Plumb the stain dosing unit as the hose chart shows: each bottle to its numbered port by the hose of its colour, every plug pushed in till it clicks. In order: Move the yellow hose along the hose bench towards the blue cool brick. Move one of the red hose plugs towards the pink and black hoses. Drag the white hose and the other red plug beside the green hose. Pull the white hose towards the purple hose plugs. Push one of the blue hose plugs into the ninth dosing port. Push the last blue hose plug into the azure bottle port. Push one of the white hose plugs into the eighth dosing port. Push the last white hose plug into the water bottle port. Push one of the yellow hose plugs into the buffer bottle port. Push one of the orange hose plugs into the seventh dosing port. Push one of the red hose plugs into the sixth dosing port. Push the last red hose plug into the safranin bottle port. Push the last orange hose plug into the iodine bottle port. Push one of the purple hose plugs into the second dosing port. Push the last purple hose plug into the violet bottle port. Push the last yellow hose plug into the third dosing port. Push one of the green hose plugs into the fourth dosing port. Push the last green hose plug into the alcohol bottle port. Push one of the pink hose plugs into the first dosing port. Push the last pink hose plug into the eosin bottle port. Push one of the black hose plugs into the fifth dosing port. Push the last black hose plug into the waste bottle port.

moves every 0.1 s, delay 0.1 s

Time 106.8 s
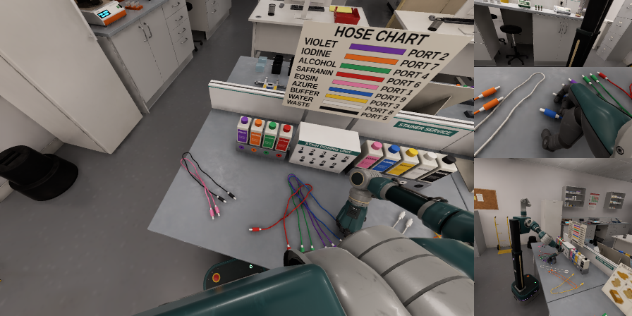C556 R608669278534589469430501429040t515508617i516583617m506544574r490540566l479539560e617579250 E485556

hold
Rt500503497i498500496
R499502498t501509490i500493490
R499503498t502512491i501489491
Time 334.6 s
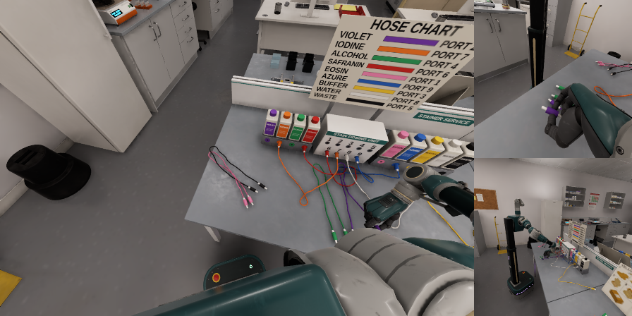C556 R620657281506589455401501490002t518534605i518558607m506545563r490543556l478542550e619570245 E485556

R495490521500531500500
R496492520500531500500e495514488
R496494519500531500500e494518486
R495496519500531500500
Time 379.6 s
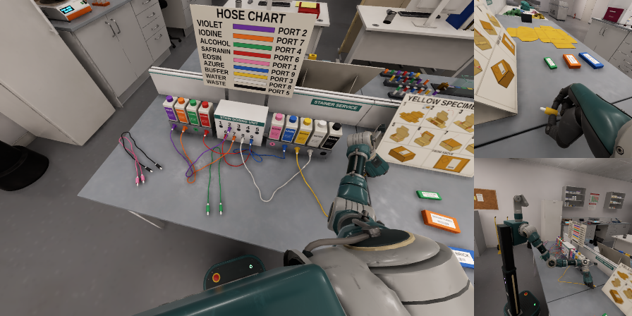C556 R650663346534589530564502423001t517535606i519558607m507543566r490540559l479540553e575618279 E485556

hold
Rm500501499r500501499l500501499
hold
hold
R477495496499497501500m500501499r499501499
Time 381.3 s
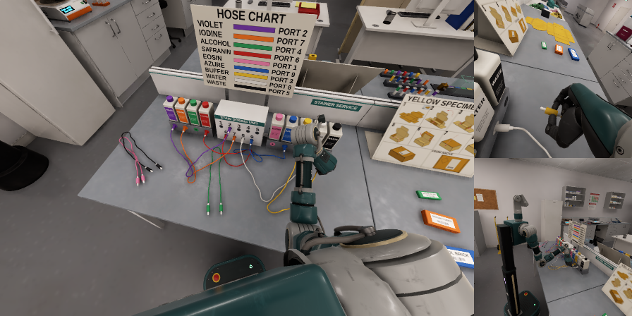C556 R581649341513597523583503444001t518535606i519557608m507545562r490543556l478542551e543632267 E485556

R434491513504492503500t502513494i502488493r500500499
R436492517506493503500t501508497i500492496e471496504
R437492521508493503500i501493496e479495507
R438493523509493504500t502509496i502492496e485495509
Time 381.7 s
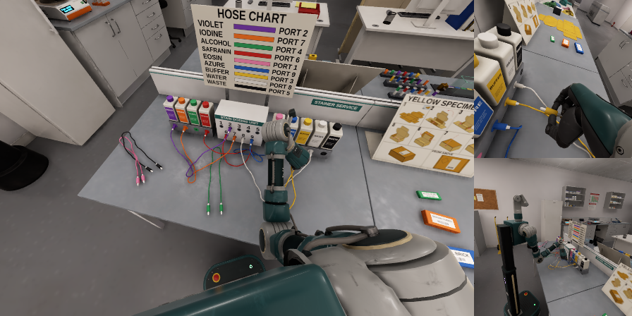C556 R555645346506596529588509454001t517534606i518557608m507545562r490543556l478542551e526631268 E485556

R438493523509493504500t502511494i502490494e490494511
R437493523509494505500t502512493i503488493e494493515
R437494523509494505500t502514493i503487492e498492519
R437497523509494505500t502515492i502486491e502492523
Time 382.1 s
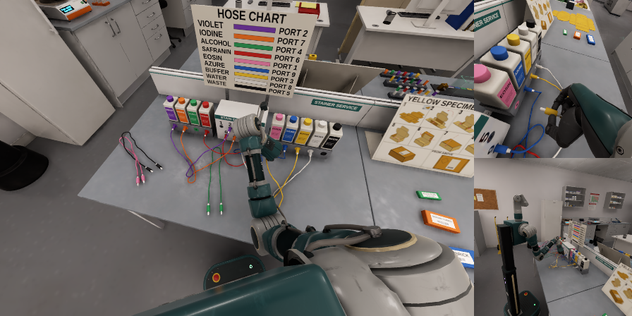C556 R529643357498591541591518463002t518534606i520557608m507545562r490543556l478542551e522629273 E485556

R438500524509494505500t502517491i501484490e505490526
R444509524507495505500e506488527
R453517523506496505500e504487525
R473522522e502490519
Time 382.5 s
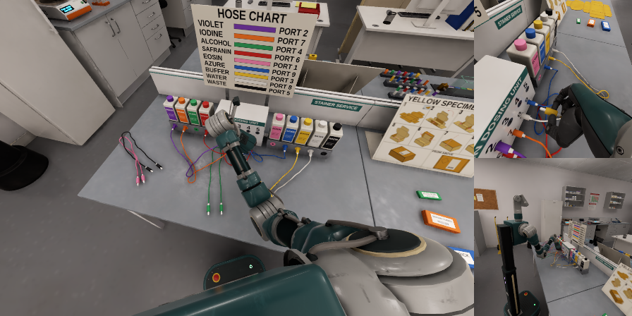C556 R504643367490586551592527473001t517535606i520557608m507545562r490543556l478542551e523625283 E485556

R490521519e500493512
R500514512500499501500
hold
Rt503515491i501486491
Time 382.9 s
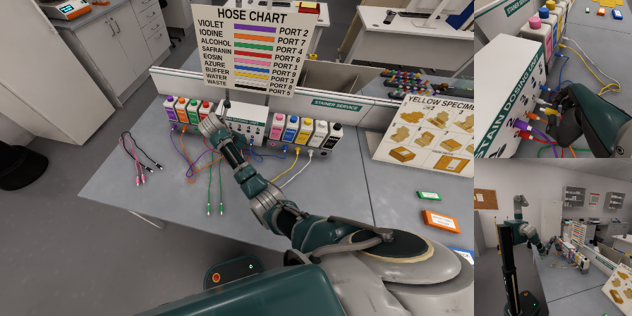C556 R498651375487584553592530475001t517535606i520557608m507545562r490543556l478542551e523622288 E485556

Rt503511494i501490494
Rt503508496i500493496
hold
hold
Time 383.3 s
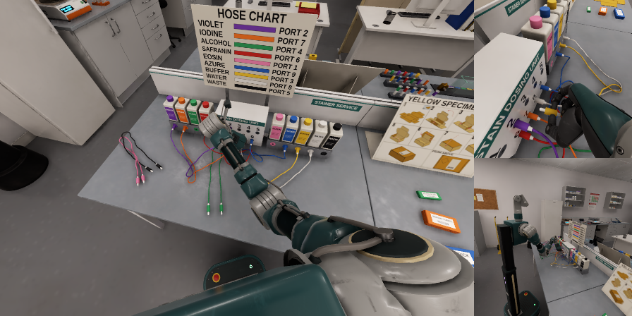C556 R498651375486584553592530476001t518535606i521557608m507545562r490543556l478542551e523622288 E485556

hold
hold
R501499504500502500500
R502499508499505500500
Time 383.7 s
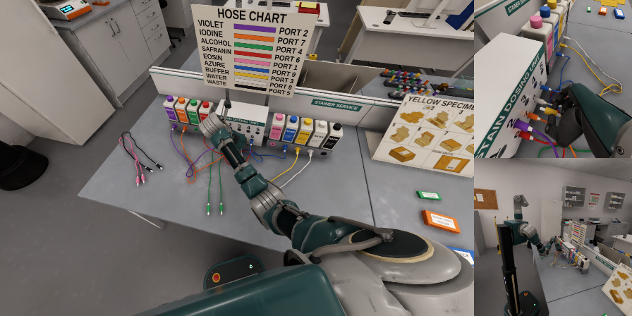C556 R498651375486584553592530476002t518534606i519557608m507545562r490543556l478542551e523622288 E485556

R503499511498507500500
R503500511498507500500e497488516
R502499510e502489516
R502499508500502500500e504491513
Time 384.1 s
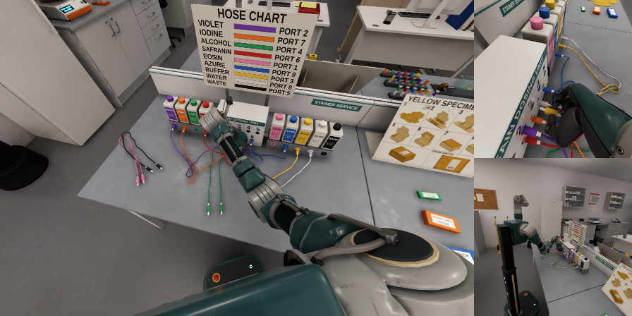C556 R499651380490585552590530468002t518535606i519557608m507545562r490543556l478542551e521618293 E485556

R502499506500501501500
R502499506
R501499505
R500499505
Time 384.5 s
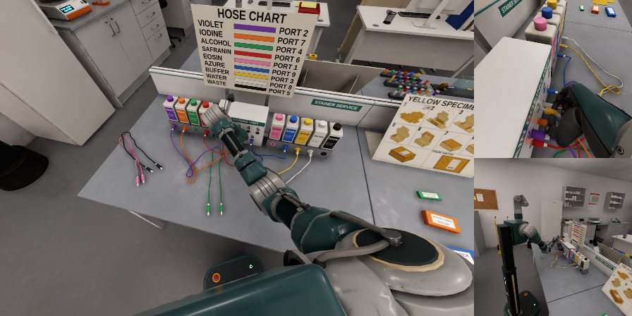C556 R500651383491585552589530466002t518535606i519557608m507545562r490543556l478542551e522616296 E485556

R500498504t502509496i501490495
Rt502511495i501489494
Rt502513494i502487493
Rt503514493i503486492
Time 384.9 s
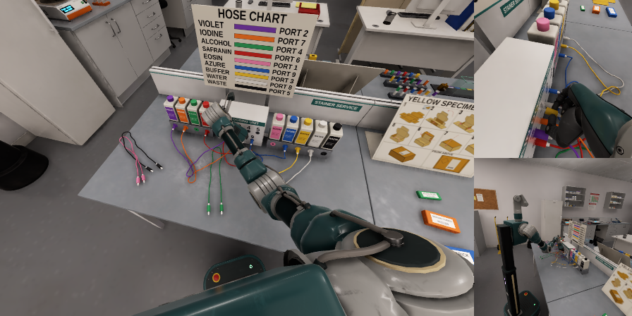C556 R500651385491585552589531466001t518535606i518557608m507545562r490543556l478542551e522615298 E485556

Rt503516491i503485490
Ri501484489
Ri503484490
hold
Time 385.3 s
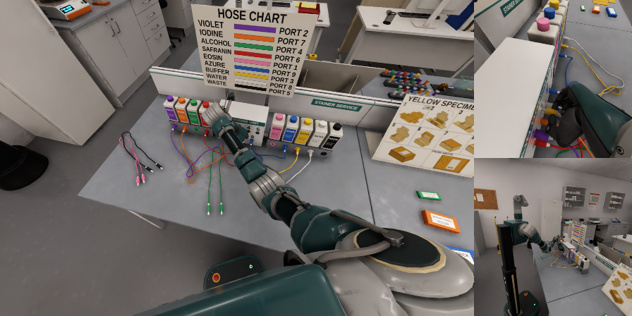C556 R500651385491585552589530466001t517535606i519557608m507545562r490543556l478542551e522615298 E485556

Rt504519488i503482487
R501498501500501500500t505526482i506477482
R501496503500502500500i506476481
R501496506500503500500t505527481i506475481
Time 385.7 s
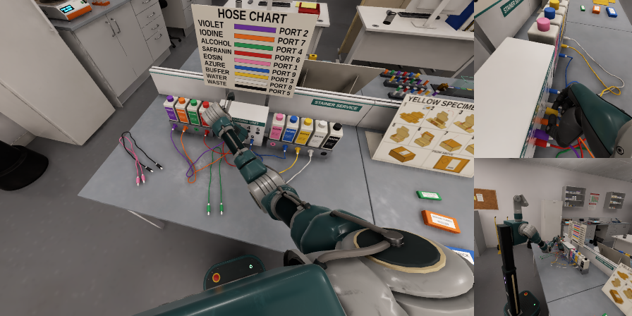C556 R500651385491585552589531466001t517535606i519557608m507545562r490543556l478542551e522615298 E485556

R502496508
R502496509501502500500
R502496510501502500500
R502497511501502500500
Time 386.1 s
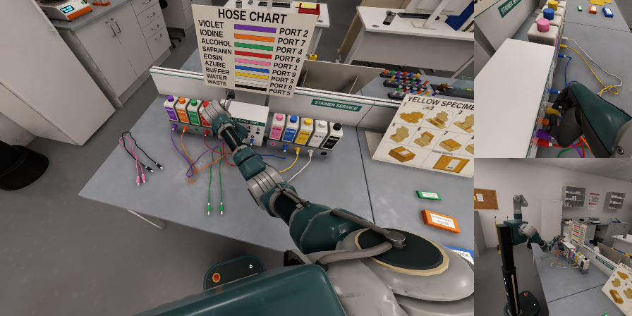C556 R501650386492586551588530462000t516536606i518558608m507545562r490543556l478542551e520613300 E485556

R502497512
hold
R503498510
R504498510t507524483i506473480
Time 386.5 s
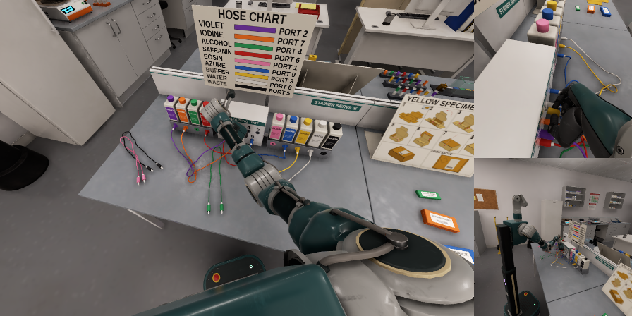C556 R501650388494586551587530461000t514537605i518559608m507545562r490543556l478542551e519611302 E485556

R505498509
R505497508
R505497506501500499500
R503498504503500499500
